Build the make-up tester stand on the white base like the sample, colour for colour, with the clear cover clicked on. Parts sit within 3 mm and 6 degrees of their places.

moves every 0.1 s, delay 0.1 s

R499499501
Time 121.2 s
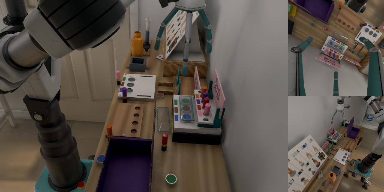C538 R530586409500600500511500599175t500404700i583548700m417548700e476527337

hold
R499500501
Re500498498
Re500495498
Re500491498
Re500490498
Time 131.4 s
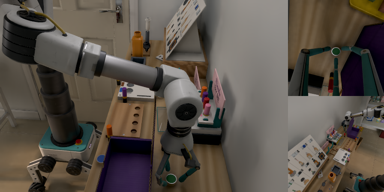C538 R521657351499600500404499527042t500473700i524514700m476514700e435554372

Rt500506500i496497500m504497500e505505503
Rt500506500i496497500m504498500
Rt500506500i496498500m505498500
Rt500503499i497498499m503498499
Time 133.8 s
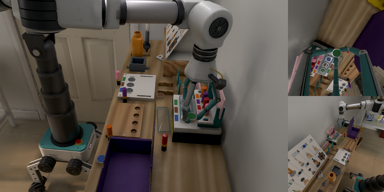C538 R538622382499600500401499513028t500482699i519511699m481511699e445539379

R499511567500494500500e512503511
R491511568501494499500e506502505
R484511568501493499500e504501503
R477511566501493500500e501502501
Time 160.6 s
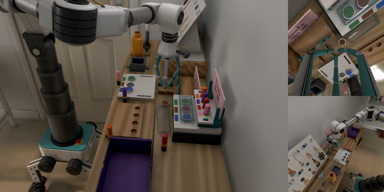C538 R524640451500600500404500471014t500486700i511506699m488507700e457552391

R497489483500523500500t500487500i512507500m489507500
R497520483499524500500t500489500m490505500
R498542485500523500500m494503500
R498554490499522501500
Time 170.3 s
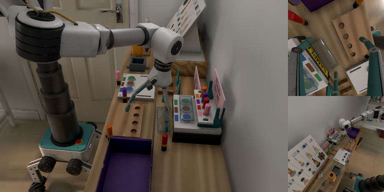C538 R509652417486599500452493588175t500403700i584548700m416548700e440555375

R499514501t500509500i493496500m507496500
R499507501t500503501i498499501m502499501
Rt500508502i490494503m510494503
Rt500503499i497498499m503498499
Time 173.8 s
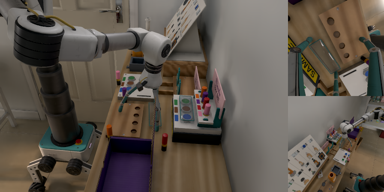C538 R501657424486599500452493588175t500403699i583548700m417548700e439557375

R499476501498511499500
R499477501498517499500
R500479501497522499500
R502481501497524498500t500504500i497499500m502499500
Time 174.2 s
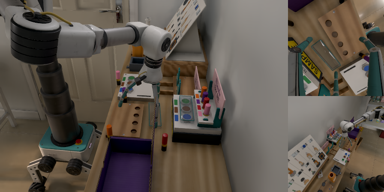C538 R501652424487599500461495592175t500403699i583548700m417548700e438555374

R502482502497525498500t500509500i493496500m507496500e498493498
R503484501497525498500t500513500i490494500m510494500e498493498
R504486501497525499500t500512500i490494499m509495499e501493500
R505489501497525499500t500512500i490495499m509495499
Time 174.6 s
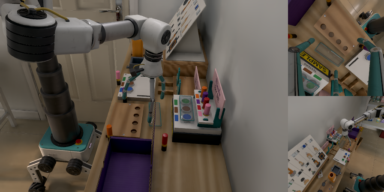C538 R502646424489599500488499599161t500414699i575543700m425544700e437553373

R505491501498525499500t500512500i490494500m510494500
R505493502498525498500t500512500i488493500m511494500
R505494501498524498500t500512500i488493500m511494500
R505496501498524498500t500512500i489494500m510494500
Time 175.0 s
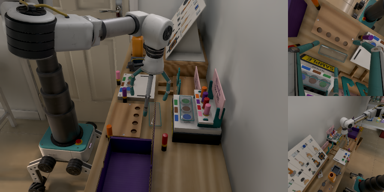C538 R504643424490600500517501599128t500430699i561535699m438536699e437552373

R506497501498525498500t500512500i489494500m511494500
R506497502498525498500t500512500i489494500m511494500
R506498502498525498500t500512500i489494500m510494500
R505499502498525498500t500505500i495497500m504497500e503499502
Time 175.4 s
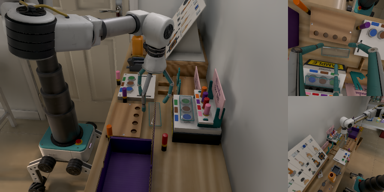C538 R506642424492600500544503590095t500447699i546527699m452528699e438552373

R505500501498525499500t500504500i497498500m504497500
R505500501498525499500i498499500
R505500501499525498500t500509499i490494499m510494499
R505501501499525498500t500501500i499499500m501500500
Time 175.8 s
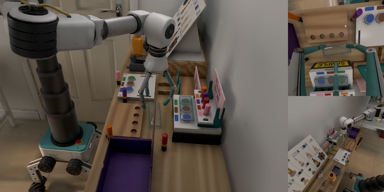C538 R509642425494600500568504574080t500454699i540523699m458524699e439552374

R505502501499525498500t500498500m500500501
R506502501499524498500i505503501
R506503501499524498500
R506504501499525498500
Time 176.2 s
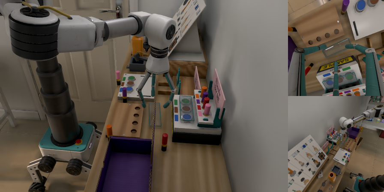C538 R511643425496600500586503552077t500455699i539522699m461523700e439553374

R505507501499525498500e502504502
R504509502499525498500e502503502
R503511502499524498500
R503512502500523498500
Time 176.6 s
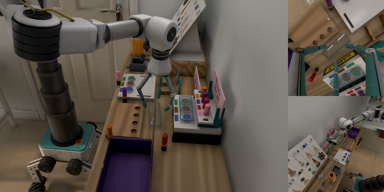C538 R513646424498600500597502525077t500455699i539523700m461522700e439554375

R502511501500520499500
R501509500500515499500
R500505501500509499500
hold
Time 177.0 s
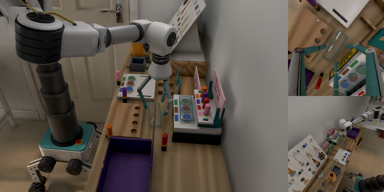C538 R514650425499600500600501502077t500455699i539523700m461522700e440556375

hold
hold
hold
R499508500
R499517500
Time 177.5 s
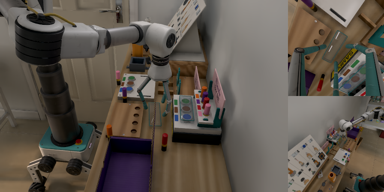C538 R514650425500600500600500498077t500455699i539523700m461522700e440557375

R499522500
R499520501t500503501i498499500m503499500
R499514501t500505501i496497500m505497500
R499507501t500505500i496497500
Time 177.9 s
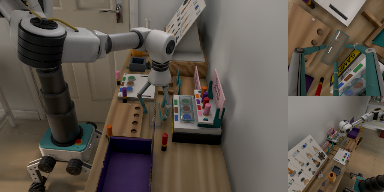C538 R514657424500600500600500498076t500456699i539523700m462522700e440559376

R499503501499500500500t500504500i496498500m504498500
Rt500505499i495498499m505497499
Rt500512498i486492498m514492497
Rt500518496i479487495m522487494
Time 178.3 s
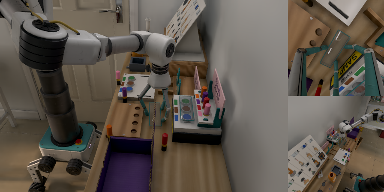C538 R514659424500600500600500498065t500461700i534520699m467520700e440560376

Rt500515497i485489497m516488496
Rt500510498i497492499m503491499
Rt500507499i504494500m496493500
Rt500505499i507495500m494494500
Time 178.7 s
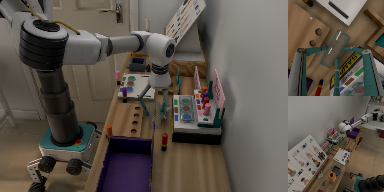C538 R514659424500600499600500498053t500462699i525518699m476519698e440561376

R498491502t500504500i507498501m493497501
R498479505t500503500i507499501m494498501
R496469517i505500501m495500501e502486499
R493467535500501500500t500503500i504500500m496500500
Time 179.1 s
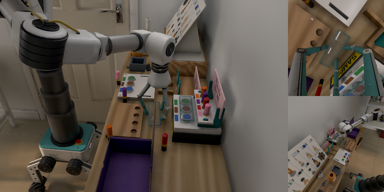C538 R514657425500600499600500498060t500460699i531519699m470518699e440560376

R490471553500502500500
R487479565500503500500t500502500
R484485569500503500500t500506499i497496499m503496499
R481488570t500510498i491492498m509493498e525501524
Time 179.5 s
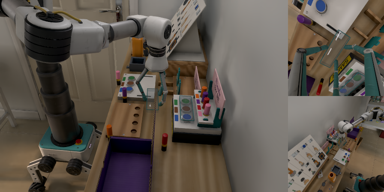C538 R512648439500600500600500497064t500461700i534520699m468519699e445557379

R474489567500502500500t500512497i489491497m511491497e523499523
R466489564500503500500t500509498i493493498m507493498
R457492555t500507499i497495499m502495499
R450498544501503501500t500505499i501496500m499497500
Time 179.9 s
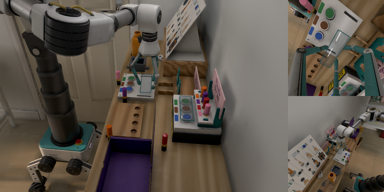C538 R504644461500600499600500494059t500462699i530518698m471518698e453557387

R453507530t500504500i502497501m498497501
R465516518
R480517509500501500500t500509499i496494499m503493499
R491512505t500508499i494497499m506496499
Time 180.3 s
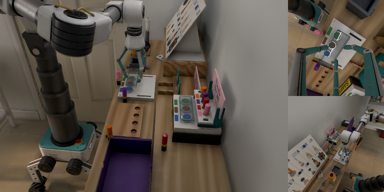C538 R490646473500600500600500491062t500461699i532518699m469518699e455560390

Rt500506499i497498499m504498499
Rt500504500i500499500m501499500
Rt500503500i501498500m499498500
Rt500502500i502498500
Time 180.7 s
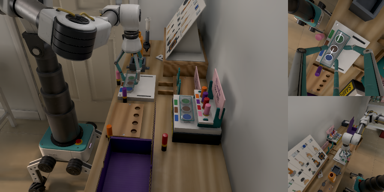C538 R488649474500600500600500490060t500462699i531519699m471519699e455562390

Ri502499500m498499500
R500501500500500501500t500502500
R500503500499500501500m498499500
R500506500t500504500i499498500m501497500e501499501
R500507501t500505499i497497499m503496499
R500508501
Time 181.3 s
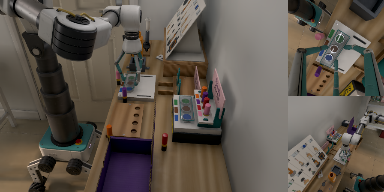C538 R488650473499600499600501491062t500461700i532519699m469519699e455562390

R499508501t500504499i500498500m501497500
R499507501t500503499i501498500m499498500
R499504501i502499500m499499500
R499502501t500502500m499499500
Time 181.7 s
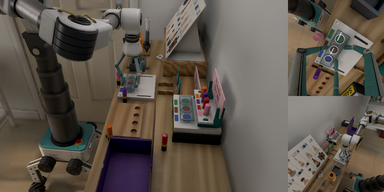C538 R488653473499600499600501491062t500461699i532519699m469519699e455563391

Rt500506499i496496499m503495499
Rt500511498i491493498m509492498
Rt500513498i489492498m511491497
Rt500510499i493493499m507493499
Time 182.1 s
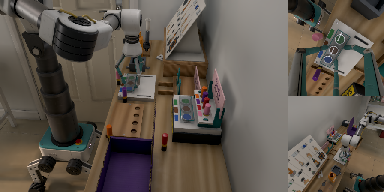C538 R488654473499600499600501491061t500461699i532518699m470518699e455564391

Rt500507499i498495500m503495499
Rt500504500i499498500m501497500
Rt500501500i500500499m500499500
Rt500499500i501500500m499500500
Rt500499500i501501500m499501500
Rt500498500i502501500m498501500
Rt500498500i503501500m497501500
Rt500494500i507503500m492503500
Rt500496500m492503500
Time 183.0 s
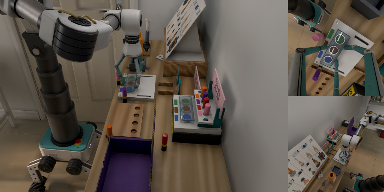C538 R488654473499600499600501491064t500458699i532520699m469520699e455564391

Ri505502500
Ri502501501
R499497501m499500501
R499493501501500499500
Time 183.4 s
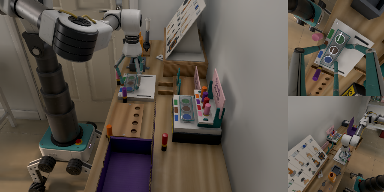C538 R488654473499600499600501491077t500455699i539523699m461523699e455564391

R498489501
R497486501
R496488501t500505500i495497500m505497500
R496491502t500511500i491494500m510494500
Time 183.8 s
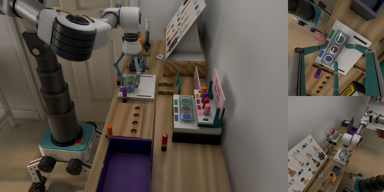C538 R487651473500600500600500491077t500455699i539523700m461523700e454563390

R495495502t500512500i490494500m511494500
R494497502t500512500i490494500m511494500
Rt500512500i489494500m511493500
R496499501t500512500i489494500m511493500
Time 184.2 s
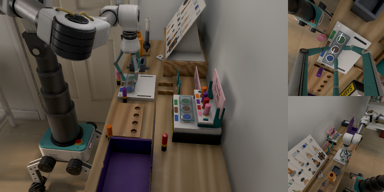C538 R486649474500600500600500491046t500471699i526515700m475515700e454562389

Rt500512500i489494500m511493500
R498500501t500512500i489494500m510494500
Rt500506498i492495497m508495497
Rt500517493i477487490m523487489
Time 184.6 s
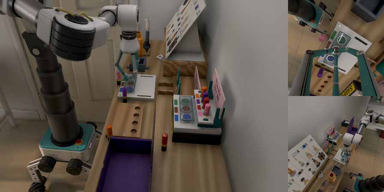C538 R485649474500600500600500491013t500487699i511507700m489506700e454562389

Rt500503501i498498501m503498501
Rt500497503i502501503
Rt500499503i500501503m500501503
Rt500504500i497499500m504498500
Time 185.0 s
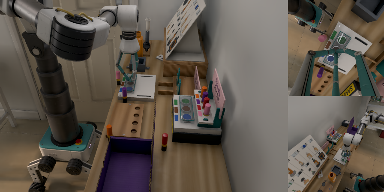C538 R485649474500600500600500491004t500490699i507504699m493503700e454562389

Rt500505500i496498500
R499500501t500505500i496498500
R499502501t500506498i492496497m509495496
R499504501i493496497m509495497
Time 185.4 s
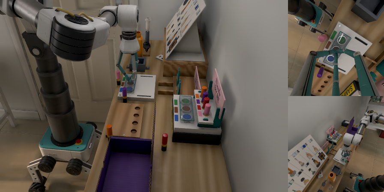C538 R485650474500600500600500491000t500494700i505503700m495503700e454562389

R499506501
R499507501i493496497
R499510501
R498513501t500513495i484491493m517491493
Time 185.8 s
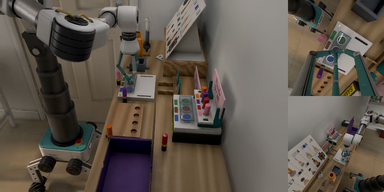C538 R486650474500600500600500491000t500494700i505502700m495501700e454563389

R498516501t500531485i463479478m538479477
R498517501t500546473i446470458m555470457
R498518501t500547472i444469456m557469455
R498518500i445469457
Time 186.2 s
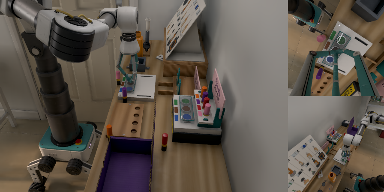C538 R486651474501600500600499491000t500496698i503501698m497501698e454563390

hold
Rm556469457
Rt500497502i500501502m500502502
Rt500500502i499501502m501501502
hold
R496516500
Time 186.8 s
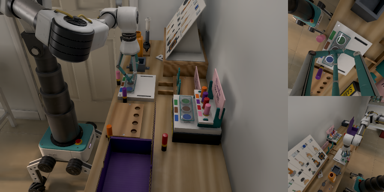C538 R486651474501600500600499491000t500494698i504501698m495501698e454564390

R496507500t500502501
R497496501500499501500
R499484504499493501500t500503501i501501501e503488500
R501474509499486500500t500516493i479488490m521488490e507481504
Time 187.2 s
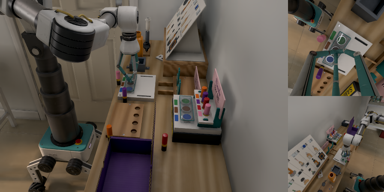C538 R486651474500600500600500491000t500494700i505503700m495503700e454563390

R503470515499480500500t500535482i457475472m543475472
R504475519499477500500t500547471i443467454m557467454
R504484518499480500500t500545472m556467454
R503492511499487500500
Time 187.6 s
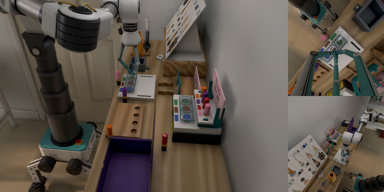C538 R487642478500600499599500513000t500500697i501506699m495502700e458558393

Rt500539476i457464460
R499498502t500470519i547512531m472527524
hold
R499499501
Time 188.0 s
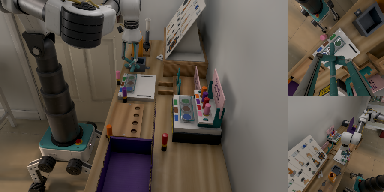C538 R488641480500600498598500521040t500518690i467495684m515477687e460556395

hold
hold
hold
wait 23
R501498505500495500500t500491502i516504505m495508502
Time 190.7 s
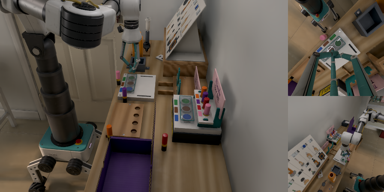C538 R488641480500600498598500521009t500505697i485502694m498488697e460556395

R502497510499490500500t500485503i521507506m490511503
R504495515499484500500t500478503i528510506m484515503
R506494519498480500500t500478502i526510504m485517502
R507493521498477500500t500488500i515502501m494514500
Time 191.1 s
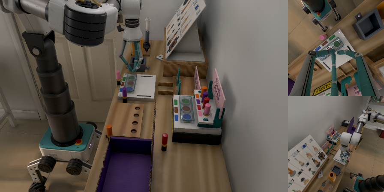C538 R489640483500600498595500532015t500486700i508510700m485500700e461556397

R507493522499476500500
R506493522499476500500
R506493521499476500500i501500500
R506493522498476500500
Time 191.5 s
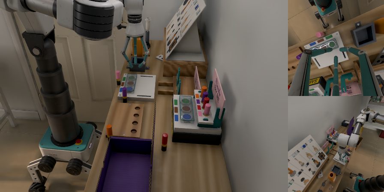C538 R492639489501600496583501556029t500479700i518511700m482510700e466554404

R507493522498476500500
R507493522498476501500e511490521
R507493522498476501500
R507493521498476501500
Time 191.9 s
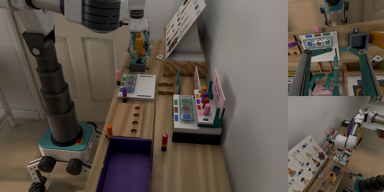C538 R494637496501600495564503577030t500479700i518511700m482510700e470552411

R506494521498476501500
R506494521498476501500
R507493522499476501500
R507493522499476501500
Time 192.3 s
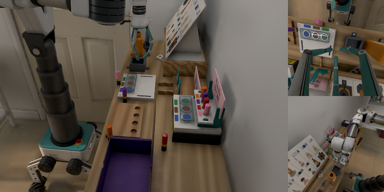C538 R497635502502600493540506591030t500479700i518511700m482510700e473550419

R506493522499476501500
R506493522498476501500
R506494522498476501500
R507495522498476501500
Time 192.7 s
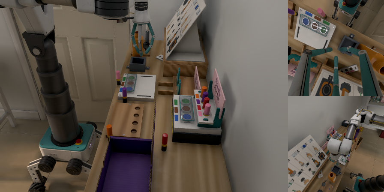C538 R499633509502600492514508599030t500479700i518511700m482510700e476548426

R507497521498476501500
R507500521498476501500
R506504520498477501500e504499522
R504509516498481501500
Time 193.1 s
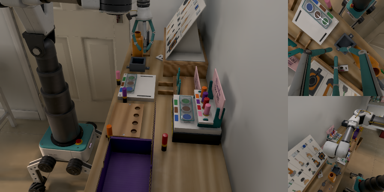C538 R502632516503599490486510599030t500479700i518511700m482510700e477548434

R502512511499486501500
R501510506499492501500
hold
hold
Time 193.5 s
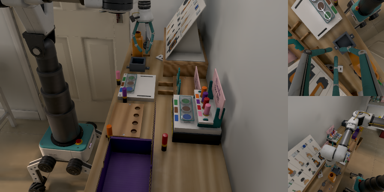C538 R503636519503599489471511595030t500479700i518511700m482510700e478549439

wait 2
Rt500494501i505503501m495503501
Rt500469503i527515503m473516503
Rt500433498i558533497m442534497
Rt500420487i573542484m427542484
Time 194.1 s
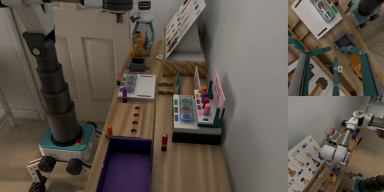C538 R503636519503599489471511595039t500473701i522513701m478513701e478549439

Rt500436480i558534479m442533479
Rt500467485
hold
hold
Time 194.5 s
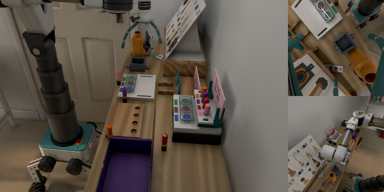C538 R503636519503599489471511595175t500381686i602559686m398559686e478549439

hold
R499506501
R499514501
R499526501
R499535501
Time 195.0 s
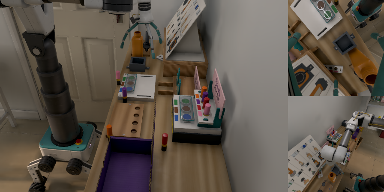C538 R503638519503599489471511595175t500376683i607562682m393561683e478550439

R500541502
R501542502
R503536503
R503528503e498514505
